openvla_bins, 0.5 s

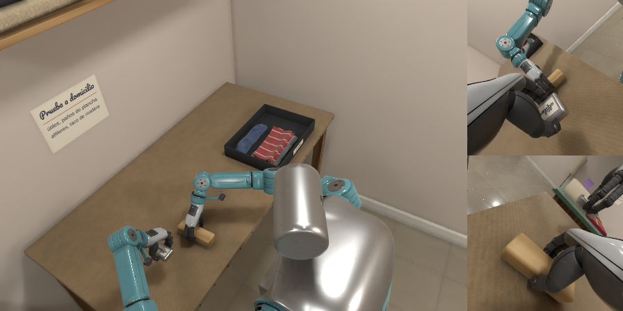R -148 309 1409, 6 73 68, -51 61 -61, 44, tips 15 19 124, 21 77 125, 4 78 124. L -250 337 1227, 5 73 68, -52 60 -61, 45, tips 15 -17 124, 21 -77 125, 4 -78 125. Base. Camera 2006, -6 -73 -68

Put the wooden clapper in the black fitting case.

126 113 115 128 128 128 78 128 128 128 128 128 128 128 128 128 128 128 128 128 128 128 80 128 128 128 128 128 128 128 128 128 128 128 128
